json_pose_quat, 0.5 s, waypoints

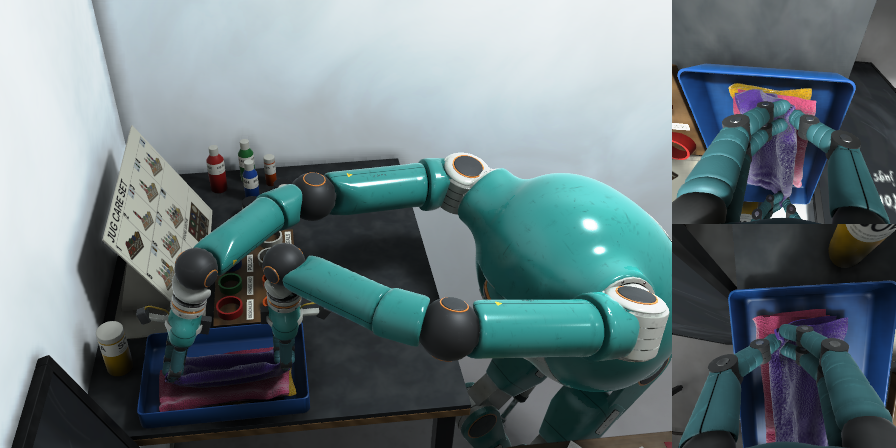R 769 -182 70, 33 -2 -95, -35 -93 -10, 0, tips 0 -12 145, 12 3 146, -12 2 146. L 576 -110 70, 5 -4 -100, 36 93 -2, 0, tips 0 13 145, 12 -1 146, -12 -3 146. Base. Camera 900 773 1110, -35 -71 -61, -89 46 -3
{"right": {"position": [0.769, -0.182, 0.070], "rotation": [0.020, -0.969, 0.184, -0.164], "gripper": 0.000, "thumb": [0.000, -0.012, 0.145], "index": [0.012, 0.003, 0.146], "middle": [-0.012, 0.002, 0.146]}, "left": {"position": [0.576, -0.110, 0.070], "rotation": [0.030, 0.183, 0.982, -0.014], "gripper": 0.000, "thumb": [0.000, 0.013, 0.145], "index": [0.012, -0.001, 0.146], "middle": [-0.012, -0.003, 0.146]}, "base": [0.000, 0.000, 0.000]}

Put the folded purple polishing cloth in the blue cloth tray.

{"right": {"position": [0.775, -0.165, 0.051], "rotation": [0.032, -0.968, 0.182, -0.171], "thumb": [0.000, 0.001, 0.139], "index": [0.012, -0.007, 0.141], "middle": [-0.012, -0.007, 0.141]}, "left": {"position": [0.583, -0.092, 0.050], "rotation": [0.021, 0.184, 0.983, -0.009], "thumb": [0.000, -0.001, 0.139], "index": [0.012, 0.010, 0.140], "middle": [-0.012, 0.007, 0.141]}}
